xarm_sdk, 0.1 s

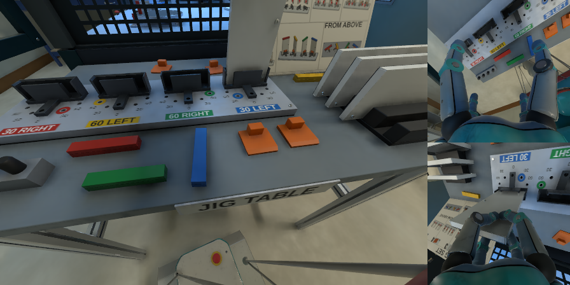R 470 -210 219, -9 -38 -92, 85 45 -27, 3, tips 0 -8 123, 9 0 123, 0 8 123, -8 0 123. L 447 53 330, 0 0 -100, 0 -100 0, 126, tips 0 73 123, 73 0 123, 0 -73 123, -73 0 123. Base. Head -21 49. Camera 150 -28 204, 62 -24 -75, -36 -93 0
right.set_servo_cartesian([470.1, -210.0, 219.5, -163.4, 16.4, 122.7])
right.set_gripper_position(19)
right.move_thumb(0.0, -8.5, 122.7)
right.move_index(9.3, 0.0, 122.9)
right.move_middle(0.0, 7.8, 122.6)
right.move_ring(-7.9, 0.0, 122.7)
left.set_servo_cartesian([447.4, 52.7, 329.9, 180.0, 0.1, 0.0])
left.set_gripper_position(850)
left.move_thumb(0.0, 72.7, 123.1)
left.move_index(72.8, 0.0, 123.1)
left.move_middle(0.0, -72.8, 123.1)
left.move_ring(-72.8, 0.0, 123.1)
base.move(0.0, 0.0, 0.0)
head.move(-21.0, 48.5)

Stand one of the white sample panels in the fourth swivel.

right.set_servo_cartesian([470.2, -210.0, 219.0, -163.4, 16.4, 122.8])
right.set_gripper_position(51)
right.move_thumb(0.0, -11.5, 122.6)
right.move_index(12.3, 0.0, 122.9)
right.move_middle(0.0, 10.8, 122.6)
right.move_ring(-10.9, 0.0, 122.7)
left.set_servo_cartesian([447.4, 52.5, 329.9, 180.0, 0.1, 0.0])
